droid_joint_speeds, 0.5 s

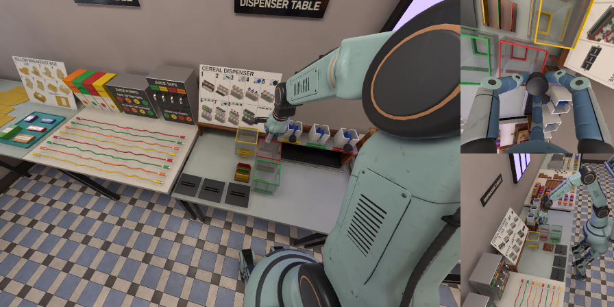R joints 0 16 109 -4 34 37, 502 -14 208, 24 -4 -97, 80 -56 22, 30, tips 0 -24 145, 21 11 145, -19 11 146. Torso joints 280. Base. Camera 45 205 721, 58 -4 -81, -7 -100 0

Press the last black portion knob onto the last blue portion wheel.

[0.48, -0.11, 0.66, -0.12, -1.29, 0.21, 0.89, 0.000, 0.000, 0.000, 0.000, 0.000, 0.000, 0.000, 0.000, 0.000, 0.000, 0.000, 0.000, 0.000]
